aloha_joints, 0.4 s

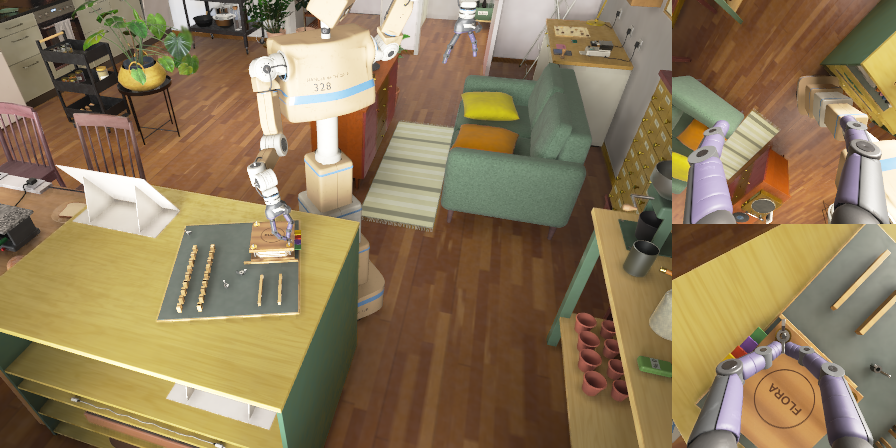R joints 21 2 41 77 -45 -83 77, 447 -407 110, 32 11 -94, 29 -96 -1, 0, tips 0 -9 145, 0 6 146. L joints 157 1 126 77 84 72 -58, 339 425 615, 0 0 -100, 0 -100 0, 126, tips 0 75 146, 0 -74 147. Torso joints 748. Base. Camera 1720 -840 1241, -69 35 -63, 46 89 -1
[2.739, 0.020, 2.201, 1.342, 1.472, 1.257, -1.008, 1.00, 0.000, 0.075, 0.146, 0.000, -0.074, 0.147, 0.369, 0.043, 0.720, 1.350, -0.782, -1.445, 1.346, 0.00, 0.000, -0.009, 0.145, 0.000, 0.006, 0.146, 0.748, 0.000, 0.000, 0.000]

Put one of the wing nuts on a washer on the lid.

[2.739, 0.020, 2.201, 1.343, 1.472, 1.257, -1.008, 1.00, 0.000, 0.075, 0.146, 0.000, -0.074, 0.147, 0.367, 0.043, 0.726, 1.351, -0.785, -1.444, 1.343, 0.00, 0.000, -0.003, 0.142, 0.000, -0.005, 0.140, 0.748, 0.000, 0.000, 0.000]
